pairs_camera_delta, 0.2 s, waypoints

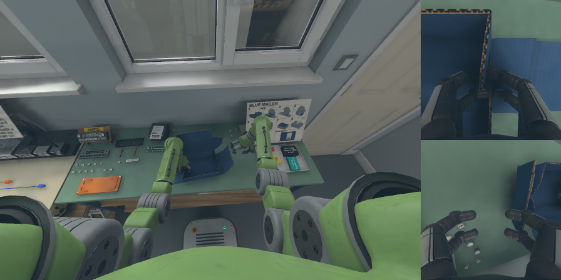R 172 69 882, -34 59 73, -92 -4 -40, 45, tips 18 -31 131, 18 30 131, -18 31 130, -18 -31 130. L -177 199 899, 4 69 73, -98 16 -9, 0, tips 18 -4 136, 18 -16 138, -18 -7 129, -18 7 129. Base. Camera 862, 0 -56 -83

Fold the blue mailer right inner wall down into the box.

R: position x=-3 y=+14 z=+23 rotation rx=+0.3 ry=+0.5 rz=-0.2 grip=+1 thumb thumb_x=+0 thumb_y=+0 thumb_z=+0 index index_x=+0 index_y=+0 index_z=+0 middle middle_x=+0 middle_y=+0 middle_z=+0 ring ring_x=+0 ring_y=+1 ring_z=+0 | L: position x=-1 y=+13 z=+8 rotation rx=-0.7 ry=-0.5 rz=+0.4 thumb thumb_x=+0 thumb_y=-13 thumb_z=-10 index index_x=+0 index_y=+14 index_z=-1 middle middle_x=+0 middle_y=+10 middle_z=-5 ring ring_x=+0 ring_y=-10 ring_z=-5 | base forward=+0 left=+0 turn_left=+0.0
